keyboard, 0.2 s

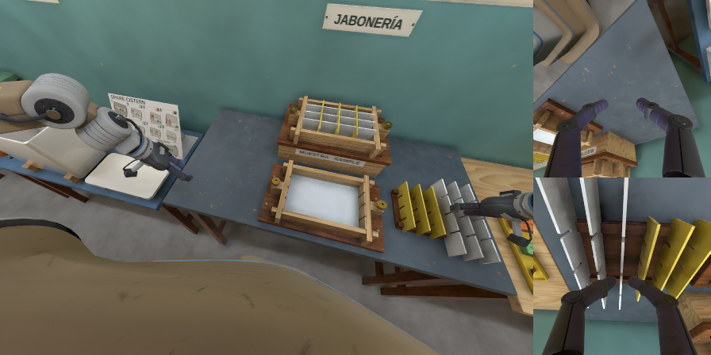R 593 507 205, 9 95 31, -97 1 25, 16, tips 0 -16 146, 0 16 147. L -266 472 330, 27 94 22, -64 0 77, 40, tips 0 29 146, 0 -28 147. Base. Head 15 57. Camera 603, 0 84 54, 100 0 0

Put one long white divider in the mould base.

R> f3 x1 L> x1
